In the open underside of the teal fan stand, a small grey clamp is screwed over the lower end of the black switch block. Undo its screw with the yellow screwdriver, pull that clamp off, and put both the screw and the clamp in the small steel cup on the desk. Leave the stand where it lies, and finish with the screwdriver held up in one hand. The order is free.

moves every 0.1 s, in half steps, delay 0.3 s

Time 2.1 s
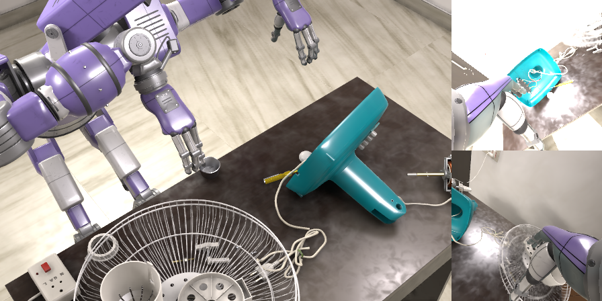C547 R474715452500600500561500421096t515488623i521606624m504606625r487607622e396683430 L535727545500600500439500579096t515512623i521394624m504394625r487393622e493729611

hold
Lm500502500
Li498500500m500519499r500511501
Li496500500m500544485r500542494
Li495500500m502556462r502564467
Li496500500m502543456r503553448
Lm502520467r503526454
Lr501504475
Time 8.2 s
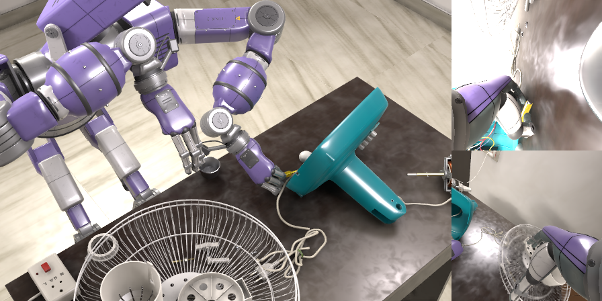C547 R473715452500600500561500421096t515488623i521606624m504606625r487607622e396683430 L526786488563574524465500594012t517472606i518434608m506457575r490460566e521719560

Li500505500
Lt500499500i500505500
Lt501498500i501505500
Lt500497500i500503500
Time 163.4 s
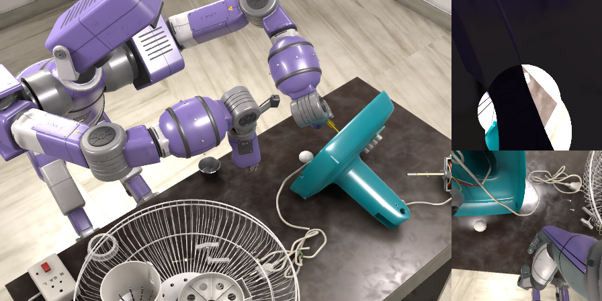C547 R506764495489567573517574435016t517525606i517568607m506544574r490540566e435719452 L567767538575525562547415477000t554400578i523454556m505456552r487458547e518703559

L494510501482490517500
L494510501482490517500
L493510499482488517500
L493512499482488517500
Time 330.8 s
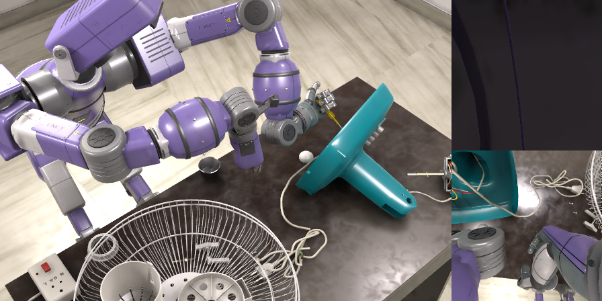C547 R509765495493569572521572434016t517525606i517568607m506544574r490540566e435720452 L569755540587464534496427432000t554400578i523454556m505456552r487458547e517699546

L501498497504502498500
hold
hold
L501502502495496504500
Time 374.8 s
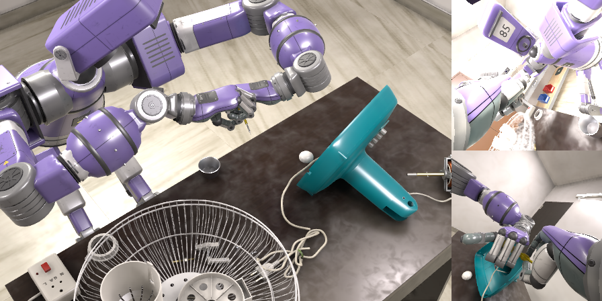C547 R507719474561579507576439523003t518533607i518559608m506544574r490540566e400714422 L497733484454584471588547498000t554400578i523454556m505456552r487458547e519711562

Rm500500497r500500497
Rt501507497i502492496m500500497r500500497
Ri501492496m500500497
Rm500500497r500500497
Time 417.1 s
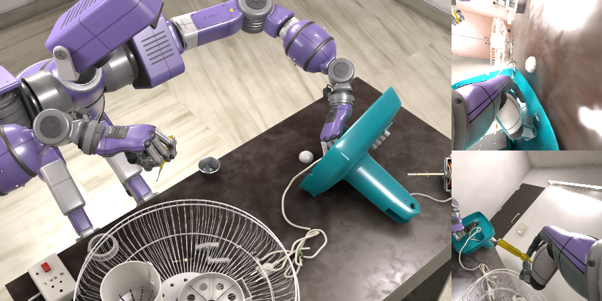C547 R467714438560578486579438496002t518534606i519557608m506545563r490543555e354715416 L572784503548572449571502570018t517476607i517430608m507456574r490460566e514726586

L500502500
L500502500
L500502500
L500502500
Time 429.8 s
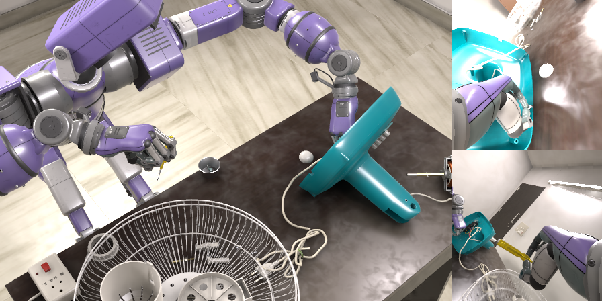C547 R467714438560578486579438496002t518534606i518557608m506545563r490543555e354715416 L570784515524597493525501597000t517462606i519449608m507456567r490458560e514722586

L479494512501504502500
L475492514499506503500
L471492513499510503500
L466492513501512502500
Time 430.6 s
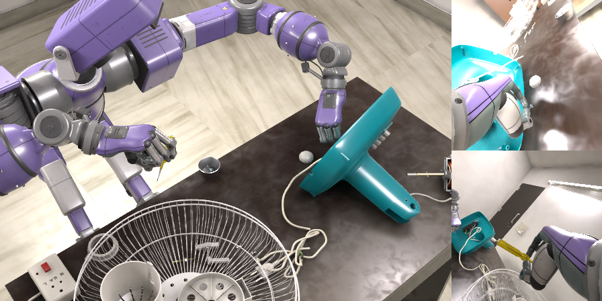C547 R467714438560578486579438496002t518534606i518557608m506545563r490543555e354715416 L559781520520598491536501593000t517462606i519449608m507456567r490458560e509734595

L454494491500518504500
L451496485501518506500
L457498483503518505500
L461498483502516504500
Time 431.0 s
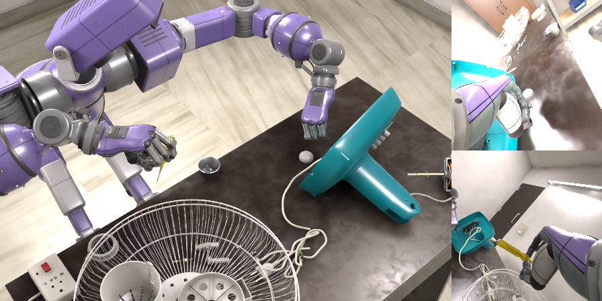C547 R467714438560578486579438496002t518534606i518557608m506545563r490543555e354715416 L550780519517598490547502588000t517462606i519449608m507456567r490458560e507738597

Rt502506498i502492495 L466500485500512504500
L472500487499510503500
L480500490501508502500
L489498494501504502500
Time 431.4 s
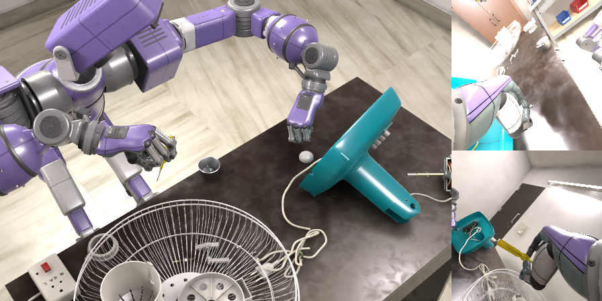C547 R467714438560578486579438496002t518534606i519557608m506545563r490543555e354715416 L541779515512599489557502582000t517462606i519449608m507456567r490458560e508737596

hold
hold
hold
L495502494500504500500
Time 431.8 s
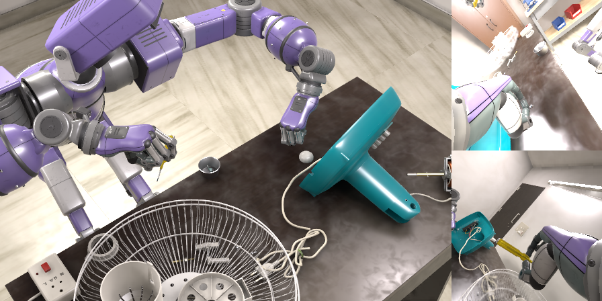C547 R467714438560578486579438496002t519534606i519556608m506545563r490543555e354715416 L539779514511599489559502581000t517462606i519449608m507456567r490458560e508736596

L488504488501508502500
L477506480503512501500
L468508473503514503500
L457510465503518503500
L453510460505522502500
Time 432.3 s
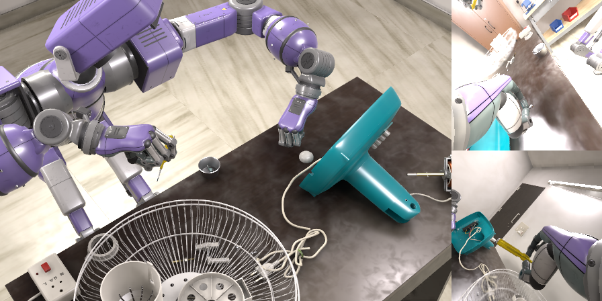C547 R467714438560578486579439496002t519534606i519556608m506545563r490543555e354715416 L536780511510599489563502577000t517462606i519449608m507456567r490458560e509732594

L449510457505522502500
L448510460504520505500
L449510462503518503500i501503498
L453510465503516503500
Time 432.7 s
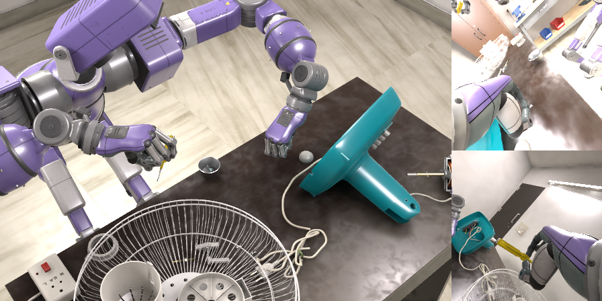C547 R467714438560578486579439496002t519534606i519556608m506545563r490543555e354715416 L524783502506600493575500566000t517462606i519449608m507456567r490458560e514719586

L459508468502514504500e511484462
L466506474501512502500t500498500
L476504482501508502500
L484502490
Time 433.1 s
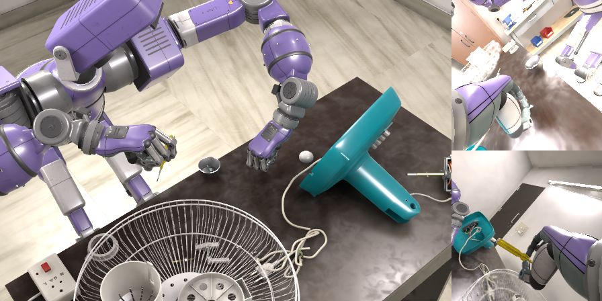C547 R467714438560578486579439496002t519534606i519556608m506545563r490543555e354715416 L515785495503600495582500557000t517462606i520449608m507456567r490458560e516712576

L493500494500502500500m500500501
hold
hold
hold
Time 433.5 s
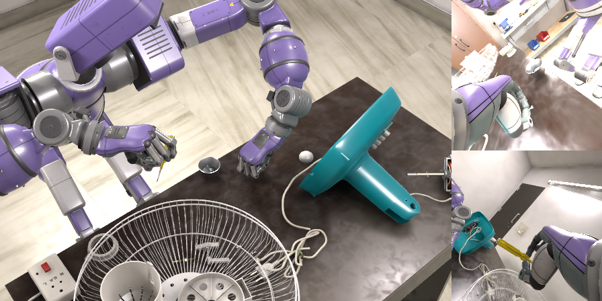C547 R467713438560578486579438496002t519534606i519556608m506545563r490543555e354715416 L512785493503600495584500554000t517462607i520449607m507456567r490458560e517711572

L493496499498502501500
L484490499496504500500
L472482497491508500500
L461476496489512501500
L452474496487514501500
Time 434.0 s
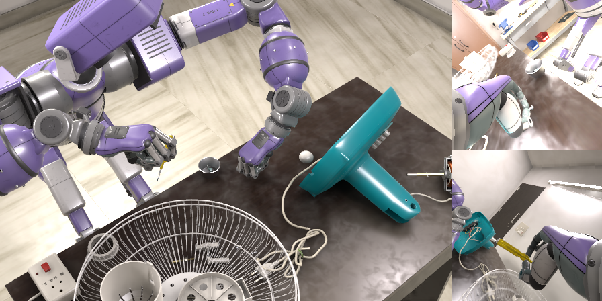C547 R467714438560578486579438496002t519534606i519556608m506545563r490543555e354715416 L511784493503600494585501553000t517462607i520449607m507456568r490458560e517711572

L448478498487512501500
L445484499489510501500
L444488502491508500500
L446494503492508502500t501497498i500502499r500501501
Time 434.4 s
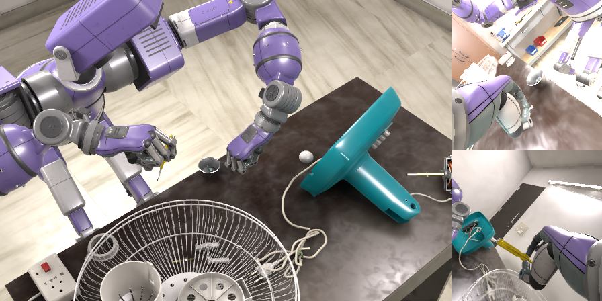C547 R467714438560578486579438496002t519534606i519556608m506545563r490543555e354715416 L501779492502599485589505545000t517462607i520449607m507456568r490458560e516711576

L451496503495506503500
L459500501496506502500
L468504502496504500500
L479508503
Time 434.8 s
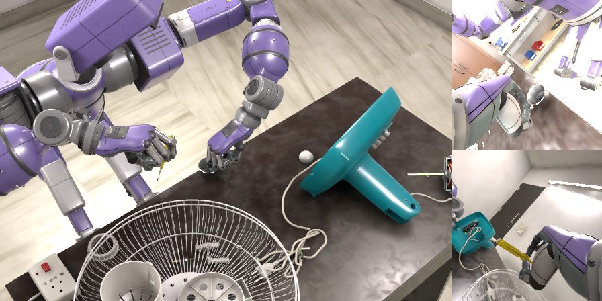C547 R467714438560578486579438496002t519534606i519556608m506545563r490543555e354715416 L490777492501598479591508540000t517462607i520449607m507456568r490459560e515712579

L486508504
L493506503
L496504502
hold
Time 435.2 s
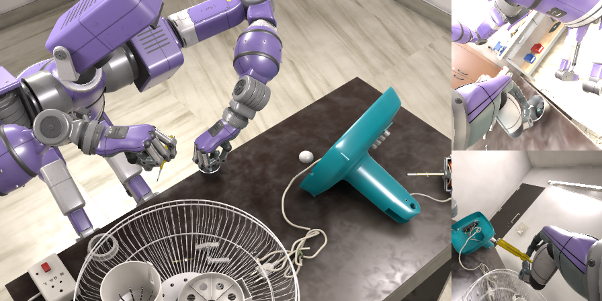C547 R467714438560578486579438496002t519534606i519556608m506545563r490543555e354715416 L484778492500597477592509538000t517462606i519449608m507456568r490459561e515712579

L500502500
hold
hold
Lt500498499i500502499
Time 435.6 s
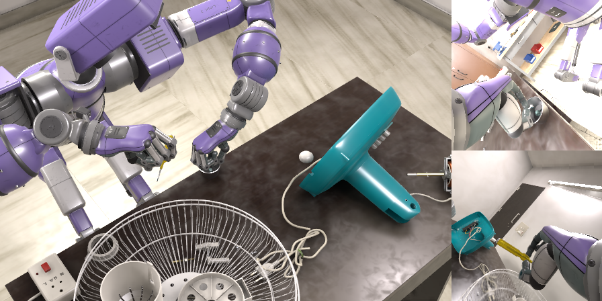C547 R467714438560578486579438496002t519534606i519556608m506545563r490543555e354715416 L484779492500597477592509538000t517462606i519449608m507456568r490459561e515713579

Lt500499500i500501500
Lt500501500i500499500
Lt500502500
Lt500506501i499491500m500500502r500500502
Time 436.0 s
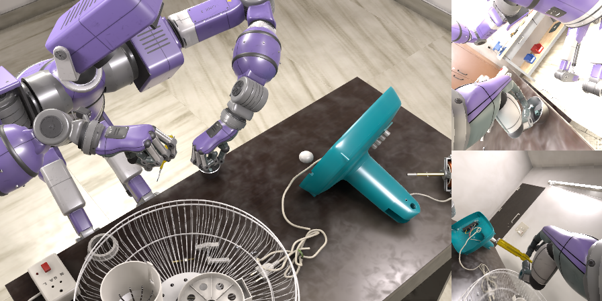C547 R467714438560578486579438496002t519534606i519556608m506545563r490543555e354715416 L484779492500597477592509538000t517462606i519449608m507456568r490459561e515713579

Lt500506500i499490500m500501503r500501504
Lt500504500m500500505
Lr500500503
Lr500500502
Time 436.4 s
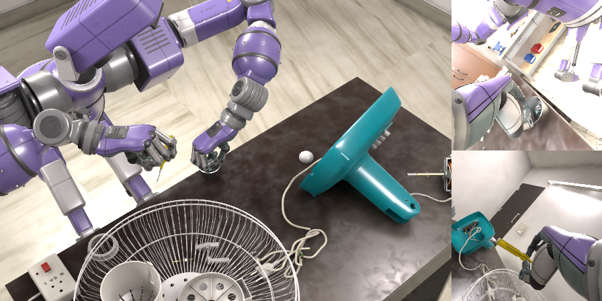C547 R467714438560578486579438496002t519534606i519556608m506545563r490543555e354715416 L484779492500597477592509538000t517465607i519444608m507456569r490459562e515712579

Lm500500501
Rt501507497i501492496
hold
hold
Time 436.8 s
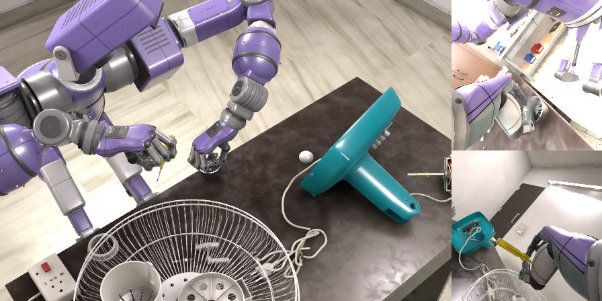C547 R467714438560578486579438496002t519534606i519556608m506545563r490543555e354715416 L484779492500597477592509538006t517468606i518438608m507456573r490460566e515712579

hold
L502494499t500506501i499494500
L505486502t499511501i498489500
L511478506t498514501i498484499e496508515
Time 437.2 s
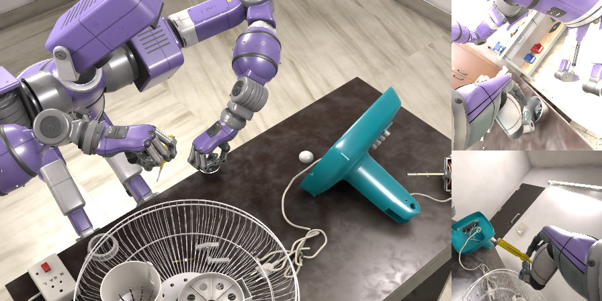C547 R467714438560578486579438496002t519534606i519556608m506545563r490543555e354715416 L484779492500597477592509538005t517468606i518438608m507457574r490460566e515712579

L518470509t497516507i498483508e495516518
L530460517t497513509i498489509
L542456525t498509508i499494508
L557454533i500497504
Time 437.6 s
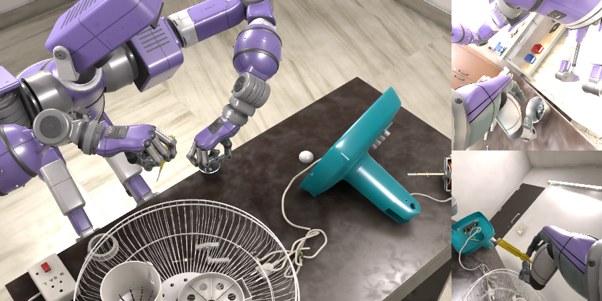C547 R467714438561578486579438496002t519534606i519556608m506545563r490543555e354715416 L487773494500597477592509537031t515484611i516420612m507457574r490460566e514714582

L569454541t500502502
L576456546t501501501
L580456549
L580458549t501500500
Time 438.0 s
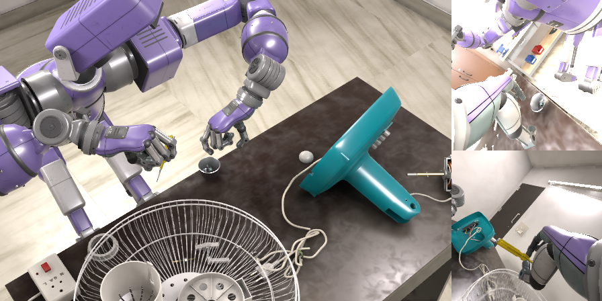C547 R467714438561578486579438496002t519534606i519556608m506545563r490543555e354715416 L499763501500597477592509538041t514491617i515415618m507457574r490460566e512721589

L580460549
L569466541
L555472532
L540480524
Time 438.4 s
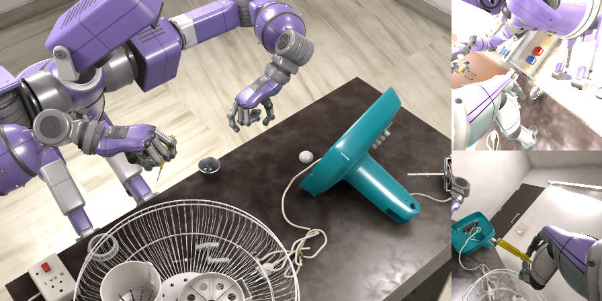C547 R467714438561578486579438496002t519534606i519556608m506545563r490543555e354715416 L516755512500597476592510538041t515491617i515415618m507457574r490460566e510726592

L527486516
hold
hold
L500500500
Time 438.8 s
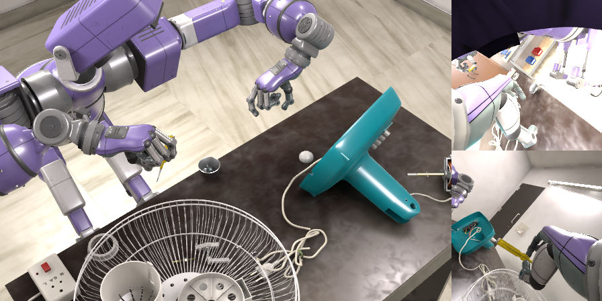C547 R467714438561578486579438496002t519534606i519556608m506545563r490543555e354715416 L523751516500597477592509537041t515491617i515415618m507457574r490460566e511724592

hold
hold
hold
hold
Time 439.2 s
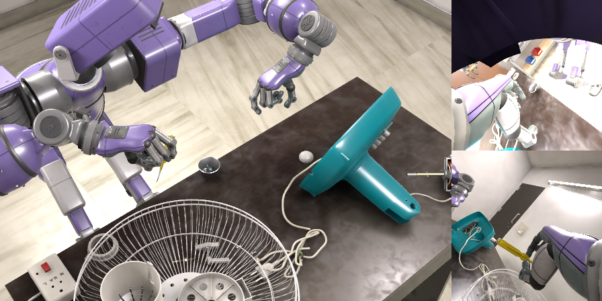C547 R467714438560578486579438496002t519534606i519556608m506545563r490543555e354715416 L524751516500597477592509538041t515491617i515415618m507457574r490460566e511724592

hold
hold
hold
hold
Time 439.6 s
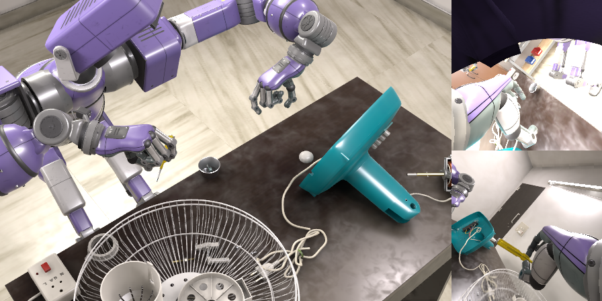C547 R467714438560578486579438496002t519534606i519556608m506545563r490543555e354715416 L524751516500597477592509538041t515491617i515415618m507457574r490460566e511724592

hold
hold
hold
hold
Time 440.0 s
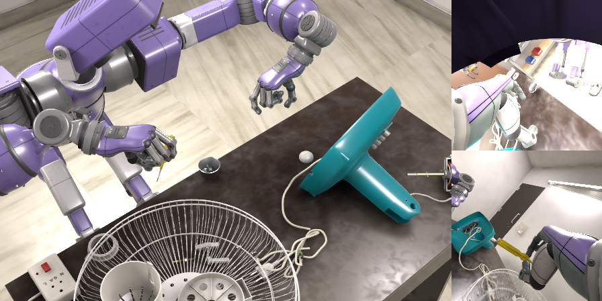C547 R467714438560578486579438496002t519534606i519556608m506545563r490543555e354715416 L524751516500597477592509538041t515491617i515415618m507457574r490460566e511724592

done
